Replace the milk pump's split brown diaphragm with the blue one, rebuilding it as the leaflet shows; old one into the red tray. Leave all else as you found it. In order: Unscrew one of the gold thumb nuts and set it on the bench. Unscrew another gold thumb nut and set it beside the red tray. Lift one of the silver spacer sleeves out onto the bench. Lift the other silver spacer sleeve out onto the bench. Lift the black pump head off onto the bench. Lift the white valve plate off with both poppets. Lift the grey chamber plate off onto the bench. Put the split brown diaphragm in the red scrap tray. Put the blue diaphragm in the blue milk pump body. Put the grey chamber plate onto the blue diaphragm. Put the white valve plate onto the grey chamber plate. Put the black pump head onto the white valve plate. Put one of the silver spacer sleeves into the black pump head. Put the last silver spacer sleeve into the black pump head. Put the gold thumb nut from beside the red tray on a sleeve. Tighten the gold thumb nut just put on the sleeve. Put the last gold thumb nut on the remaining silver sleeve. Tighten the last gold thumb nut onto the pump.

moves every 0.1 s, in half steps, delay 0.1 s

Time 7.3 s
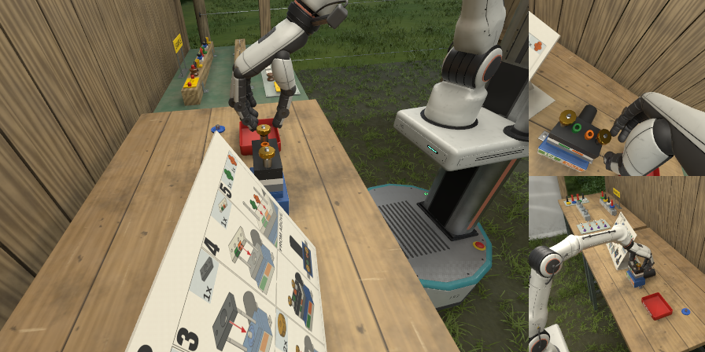C539 R498566381500600500400500503032t521540676i530595678m505593678r482593673l461596655e620487437

R480502391i501488498
R472502407i500488498
R458500479i500498500m501494498
R449498553m501499499
R470496601i500502500
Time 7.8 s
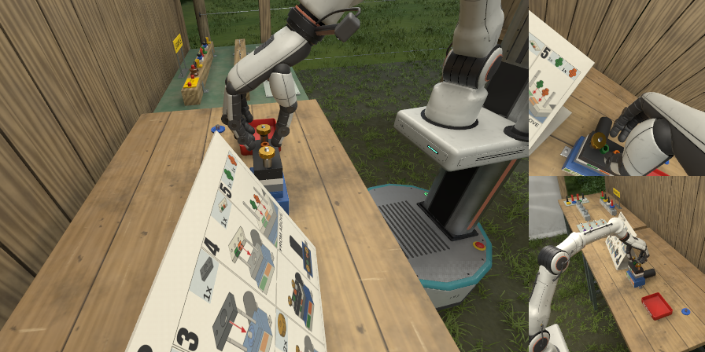C539 R493566362500600501400500504030t521540676i530590678m505593678r482593673l461596655e610495426

R507496604
R543498586t489501500
R557498554t483509498
R547498477t495505499
R521500414t500501500
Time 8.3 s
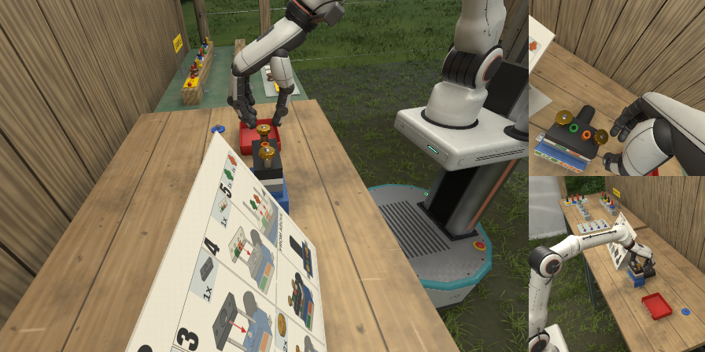C539 R496565383500600499400500504032t521539677i530592678m506593678r482593673l461596655e620487437

R496502388i500498500
R486502395i500490498
R467500456t501500500i500497500m500492498
R453500527m500498500
R465498583i500501500
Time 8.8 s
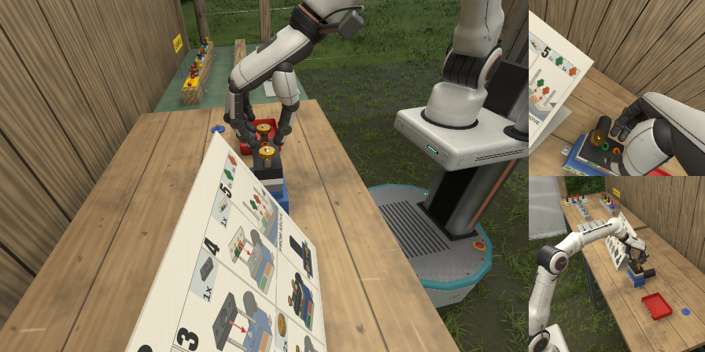C539 R494565362500600501400500504031t521540677i530592678m506593678r482594673l461596655e611494426

R495496603m500501500
R535494589
R555498565
R545498489t494505499
R521500420t499501499
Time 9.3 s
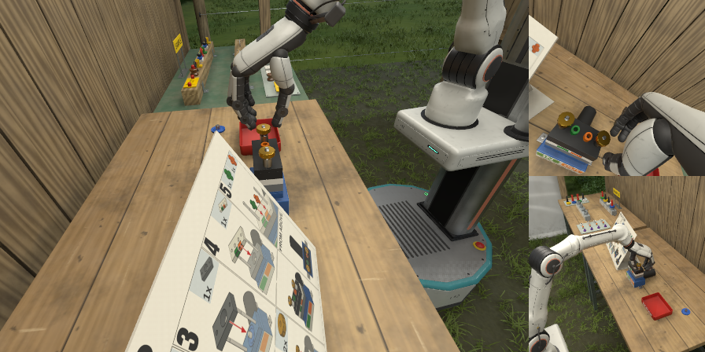C539 R496565382500600500400500503032t522539677i530593678m506593678r482593673l461596655e619487437

R498502387t501500500
R486502390i501490499
R466500454m501492498
R453500527i500499500m500498500
R467498583
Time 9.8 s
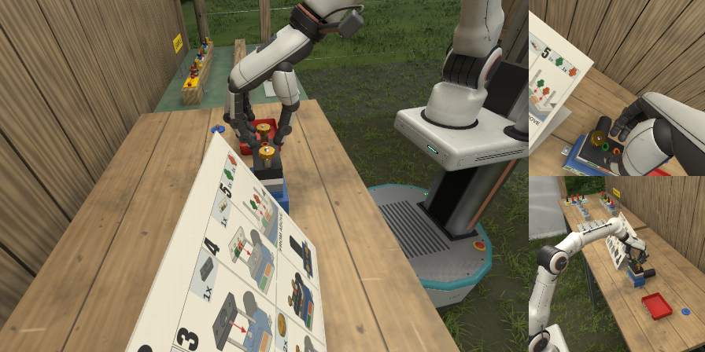C539 R494565362500600501400500504031t522540677i530592678m506593678r482594673l461596655e611494426

R497496602i500501500
R535494589t496501500
R555498565
R545498489t495505499
R521498419t499501500
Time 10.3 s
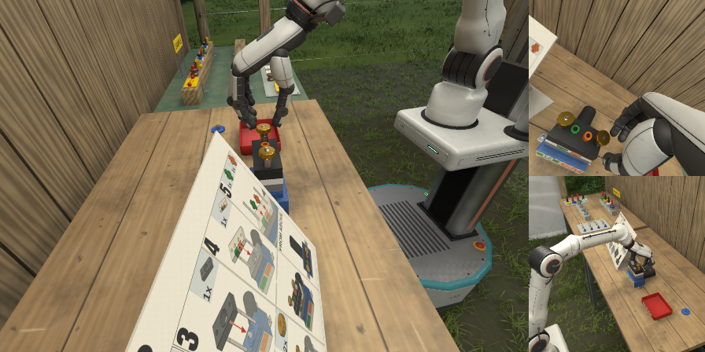C539 R496565382500600500400500504032t521539677i530592678m506593678r482593673l461596655e620487437

R497502385t501500500
R485504388i500490498
R467502451
R453498527i500499500
R467496583
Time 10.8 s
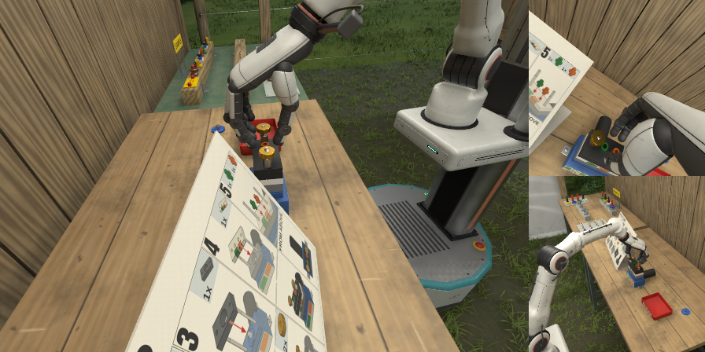C539 R494565362500600501400500504031t522540677i530592678m506593678r482594673l461596655e611494426

R497496602
R536496587i500501500
R554498563
R544498487t495505499
R522500418t499502500
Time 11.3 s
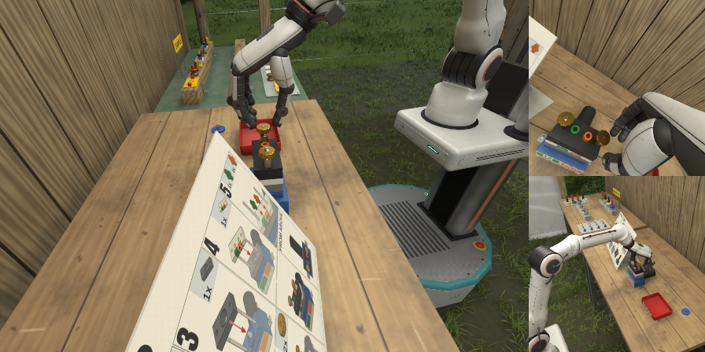C539 R496565382500600499400500504032t522539677i530593678m506593678r482593673l461596655e619487437

R498502387t500501500
R484502391i501490499
R467500456m501492498
R457500526i500499500m500498499
R478498563
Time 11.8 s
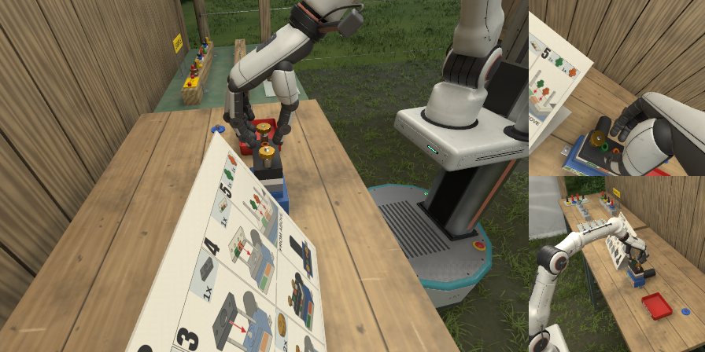C539 R494565362500600501400500504030t521541677i530592678m506593678r482594673l461596655e611494426

R514498562t500503500i500496500m500497500r500497500l500497500
R523496538498498501500t500505500i500495500m500496501r500495500l500495500
R514498516501496502500t497502499i500494500m500496500r500495500l500495500
R503500503501492502500t499501499i500494500m500495500r500495500l500495500
R503498501500488500500i500494500m500494500r500495500l500495500
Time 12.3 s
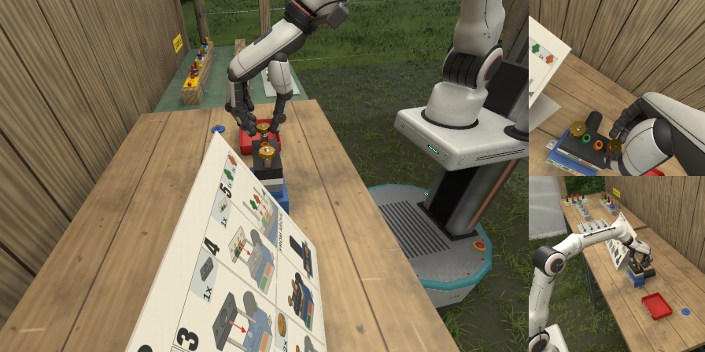C539 R494565374500600500400500502026t522541677i530587678m506588678r482589673l461592655e615490433

R501496502500484500500i500494500r500495500l500495500
R503498501500482500500i500500499m500494500r500494500l500495500
R503498501500484500500t500508499i499496499m500499499r500494500l500494500
R503498503500486500500t501514497i499494498m500499498l500495500
R502498504498490501500t501518495i499491497m500497497
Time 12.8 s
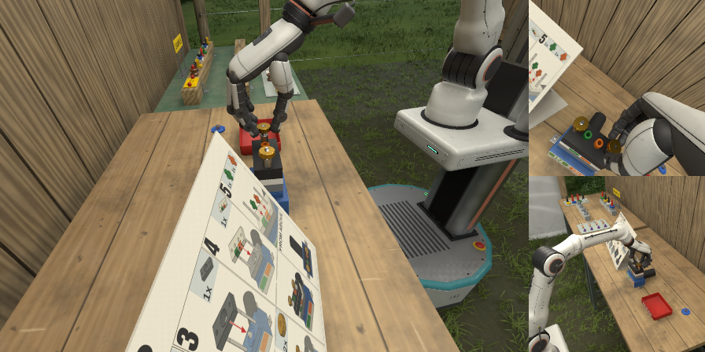C539 R494565373500600501401500488022t521540677i530583678m505583679r482580673l461583655e616489434

R502498504497494499500t501516496
Rt501516496i500489496m501494498r500498500l500498500
R501496502500500500500
Ri499489497l500499500
hold
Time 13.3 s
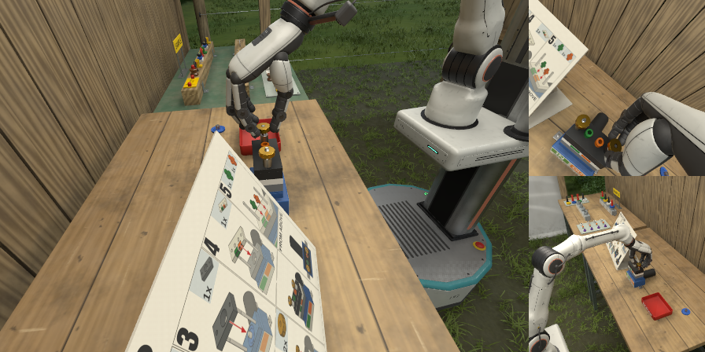C539 R494565374500600500402500482020t522542677i531583678m506584678r482577673l461579655e616489435

R501498502
hold
hold
R500500504
hold
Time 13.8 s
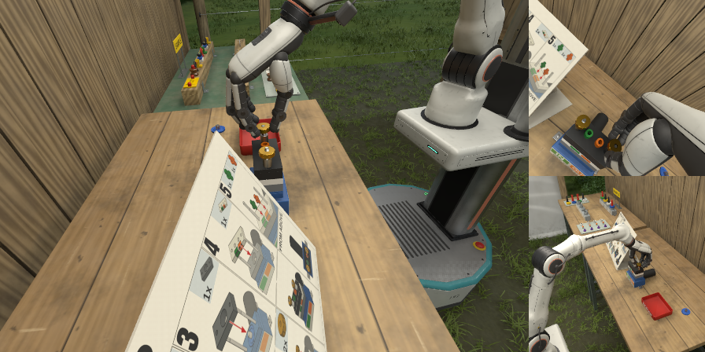C539 R494565373500600500402500482020t522542677i530583679m506584678r482576673l461579655e616489435

hold
R503496501500488500500
R504494500500476500500
R505492502498474501500
R505486502498474501500
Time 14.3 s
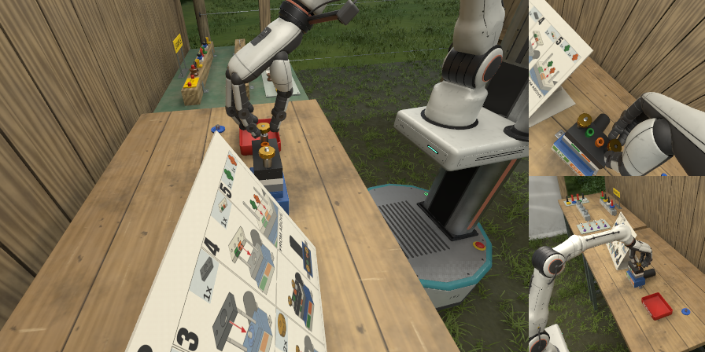C539 R494565373500600501404500474020t522542677i530583679m506583678r482576673l461579655e615489436

R503480503498478501500
R503476501498484501500
R501472502
R502468504
R503462503
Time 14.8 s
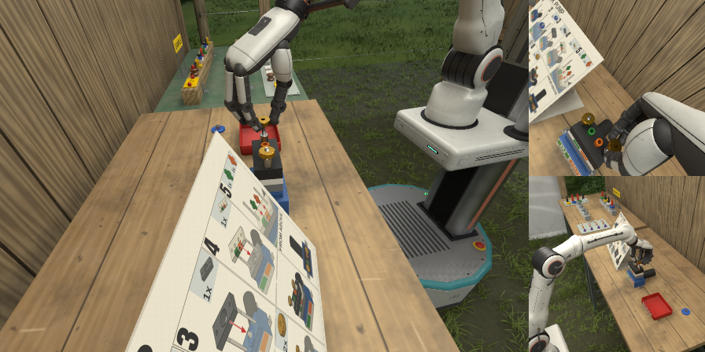C539 R495560373499600500410499457020t522542677i530583679m506583678r482576673l461579655e616488438

R507458497499502498500
R525466473499508498500
R545478449500514500500
R558502435502518499500
R563520430502520499500
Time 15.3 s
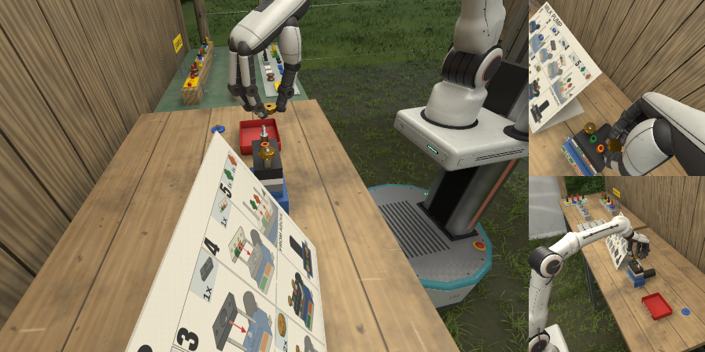C539 R499552367500600499407500463020t522542677i530583679m506583678r482576673l461579655e619487436

R562530428502520499500
R565530429500520500500
R565530429500520500500
R565530429502520499500
R563530430502520499500
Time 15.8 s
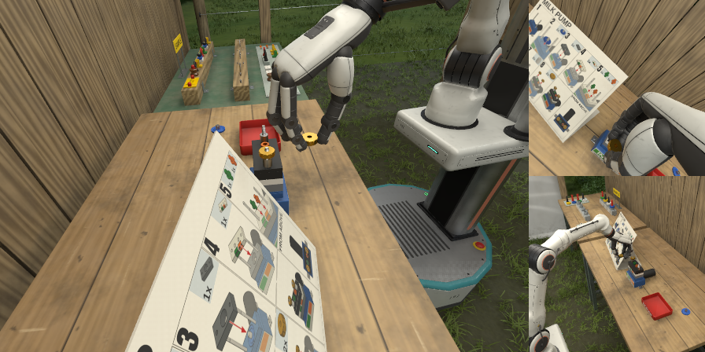C539 R517560347500600500402500482020t522542677i530583679m506583678r482576673l461579655e624487429

R561534431500520500500
R556548438500518500500
R549562448499516498500
R536578462499510498500
R523588479500506500500
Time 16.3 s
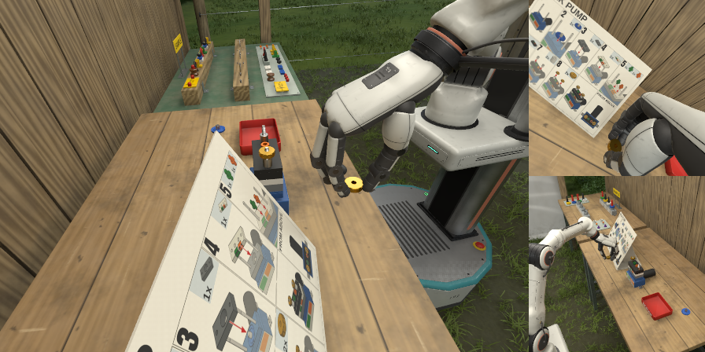C539 R532572329500600500400500500020t522542677i530583679m506583678r482576673l461579655e625492417

R510596493
R504592500
R502578504
R502560504
R502538504
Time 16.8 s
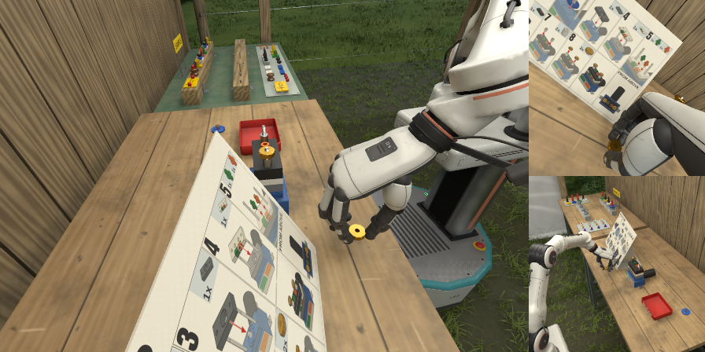C539 R535597325500600500400500503020t522542677i530583679m506583678r482576673l461579655e622497410

R502524504
R501508502
hold
hold
R503502501t500509498i500495498m500498499
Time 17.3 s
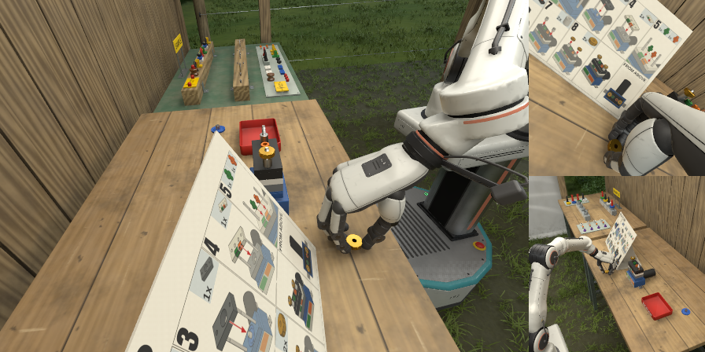C539 R535603325500600500400500503020t521541677i530582678m506583678r482576673l461579655e621498409

R503500501t501500500i500500501m500499500
R501498502t500499500i500501500m500501500r500501500l500501500
R501496502t500499500i500502500m500502500r500502500l500502500
Rt500499500i500503500m500503500r500503500l500503500
Rt500498500i500503500m500503500r500504500l500504500
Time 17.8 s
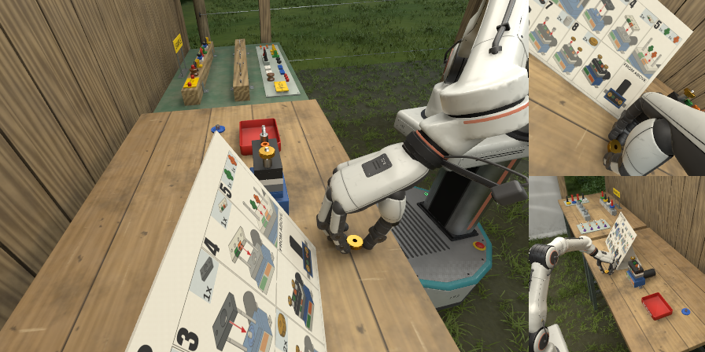C539 R535603325500600500400500503025t521539677i530584679m506585678r482578673l461580655e621498409

Rt500494499i500513499m500509499r500513500l500510500
Ri500514499m500510500r500516500l500513500
Rt500498500i500509500r500513500l500512500
R501494502t500502500i500502500r500507500l500509500
R503478501t500503500i500499500
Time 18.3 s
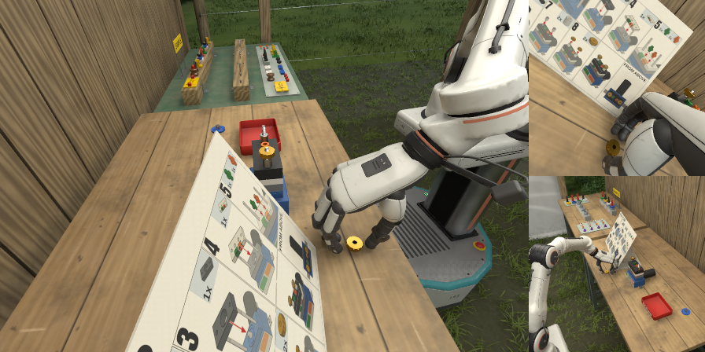C539 R535603325500600500400500503042t521533677i530598678m506596678r482595673l461596655e621498409

R503456503i500499500l500503500
R502428504
R501410502t500501500
R500400500
R501398502
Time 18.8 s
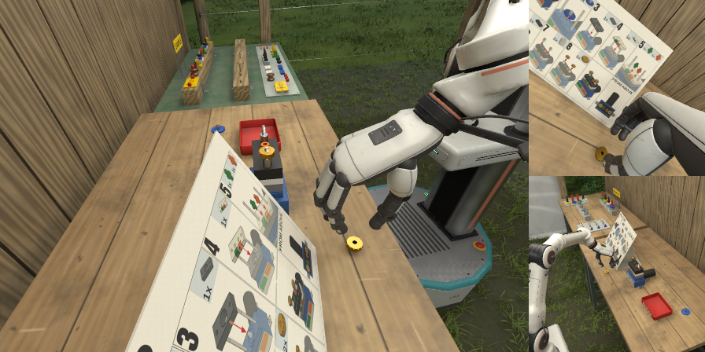C539 R535586325500600500400500503039t521536676i530596678m506596678r482597673l461600655e624495413

R492396508
R482404519500498500500t500502500i500497500m500497500r500497500l500497500
R463418534500494500500i500499500m500499500
R446436550500490500500t500507499i500496499m500498499l500497500
R433460561499490498500t500499500i500499500m500499500
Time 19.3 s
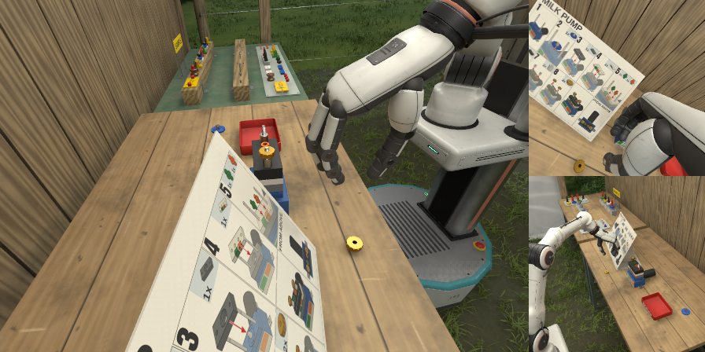C539 R529561331499600500400499500035t521539676i530595678m506595678r482594673l461597655e625492418

R426476566499490498500t500504499i500497499m500498499
R424486569500488500500t500499500i500500501m500499500
R424490571499488503500t500503500i500499500
R424490571499490503500t501508498i500497499m500498499
R427494567498490501500t500499501i500499500m500499500
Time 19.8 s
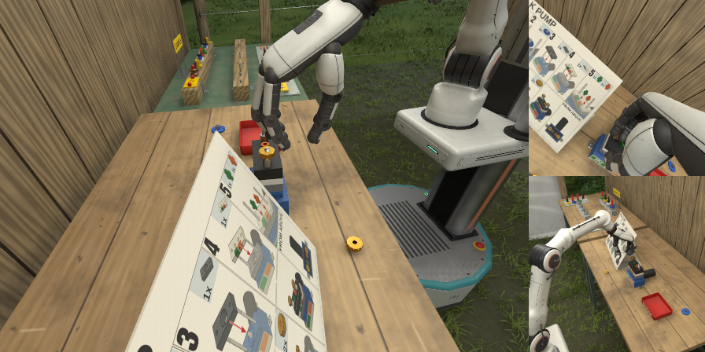C539 R508556349501600500401501489029t522542676i530592678m506593678r482594673l461596655e619491425

R436516557498490501500i500501500
R451538546499494503500i500502501m500501501
R475548527499498503500
R493540510
R503520503
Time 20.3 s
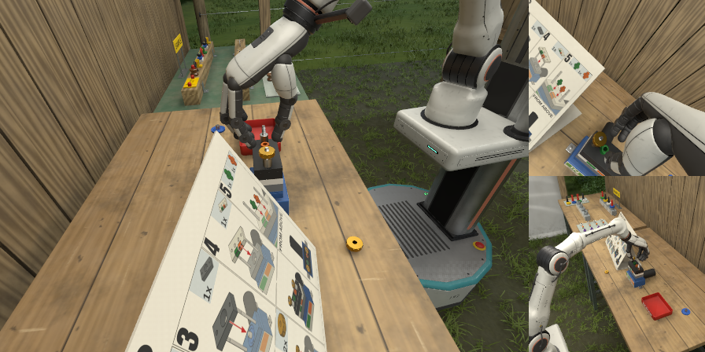C539 R495564360501600500402501482031t521541677i530593678m506593678r482594673l461596655e612493429

R503506503
hold
hold
R524498505
R546498499
